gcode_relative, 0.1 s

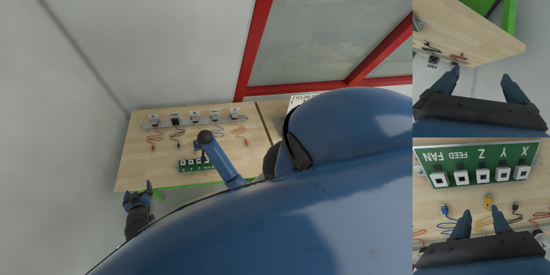R 440 -182 104, 28 1 -96, 26 96 9, 46. L 370 200 143, 82 0 -58, 0 100 0, 94. Base. Camera 90 -32 867, 45 -25 -86, -48 -88 0

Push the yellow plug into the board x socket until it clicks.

T1 G91 G1 X9.6 Y2.6 Z-6.2 A1.5 B6.0 C-1.8 S45.8
